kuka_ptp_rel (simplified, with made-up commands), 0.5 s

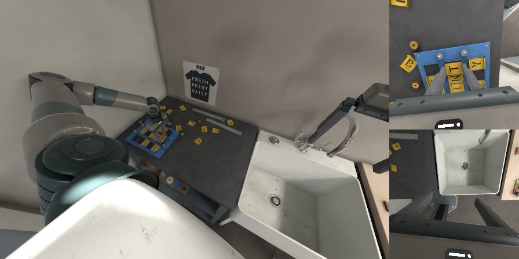R joints 115 36 -93 115 -67 92 -101, 504 -138 416, 0 0 -100, 0 -100 0, 128. L joints 58 87 -91 113 -106 61 -49, 387 546 44, 0 0 -100, -98 -18 0, 48. Torso joints 866. Base. Head 39 48. Camera 116 52 709, 52 42 -75, 63 -78 0

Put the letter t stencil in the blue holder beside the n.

L: PTP_REL {A1 -0.82, A2 -0.46, A3 -0.29, A4 -0.88, A5 -0.01, A6 -1.34, A7 -0.72}
L: GRIP(62.9)
